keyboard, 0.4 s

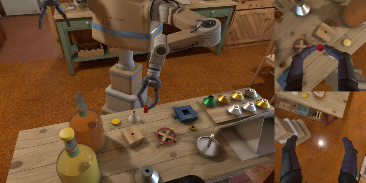R -446 365 1027, 11 90 -42, -86 -12 -49, 126, tips 0 -74 146, 0 74 147. L 47 628 674, -20 86 -47, -92 0 39, 17, tips 0 17 145, 0 -16 146. Base. Camera 1549, 0 63 78, 100 -1 0

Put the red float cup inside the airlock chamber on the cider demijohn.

L> a51 r71 s29 e4 x15
